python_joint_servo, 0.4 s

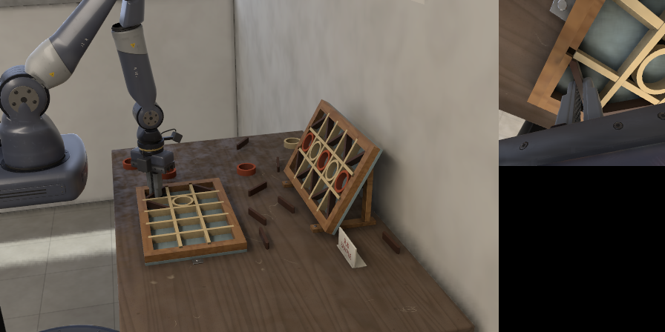R joints -6 52 120 -1 8 -40, 346 31 29, 0 0 -100, 74 -67 0, 7. Torso joints 588. Base. Camera 283 -1470 755, 19 89 -41, 98 -22 -2
arm.servo_j([-0.110, 0.914, 2.088, -0.023, 0.138, -0.701])
arm.gripper.move(0.007)
torso.move(0.588)
base.move(0.000, 0.000, 0.000)

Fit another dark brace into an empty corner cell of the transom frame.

arm.servo_j([-0.110, 0.951, 2.073, 0.005, 0.124, -0.718])
arm.gripper.move(0.000)
